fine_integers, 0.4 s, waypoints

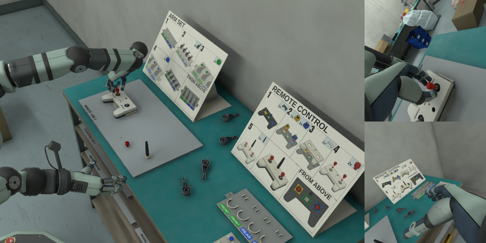R 511 -128 263, 41 82 -40, 86 -50 -13, 81, tips 13 -10 103, 18 89 104, 3 90 105, -11 90 102. L 438 501 64, 0 -1 -100, 97 23 0, 21, tips 12 -22 105, 20 -55 106, 5 -56 105, -8 -34 55. Base. Camera 715 -875 1099, -1 75 -66, 100 1 0
51097,-12838,26296,-19547,-10156,-11661,8060,1251,-1033,10330,1776,8897,10428,330,8962,10529,-1056,8989,10218,43772,50110,6420,19504,24544,-126,2126,1237,-2193,10469,1998,-5550,10586,492,-5608,10540,-831,-3377,5521,0,0,0

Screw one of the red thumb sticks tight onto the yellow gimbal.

51060,-12830,26326,-19547,-10166,-11671,8060,1251,-1033,10330,1776,8897,10428,329,8961,10529,-1056,8988,10219,43713,50077,6452,19575,24516,-76,0,1246,-3143,10504,2013,-4859,10558,492,-4763,10546,-829,-3376,5531,-3,6,0
